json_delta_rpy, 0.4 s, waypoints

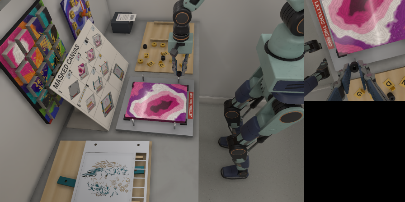R 444 33 98, 0 0 -100, 100 -3 0, 21. Base. Camera 446 759 799, 11 -61 -78, -99 -11 -6

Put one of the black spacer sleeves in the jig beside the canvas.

{"arm": {"position": {"x": 1.6, "y": 1.1, "z": -4.5}, "grip": 0.10}, "base": {"forward": -0.2, "left": 0.0, "turn_left": 0.0}}
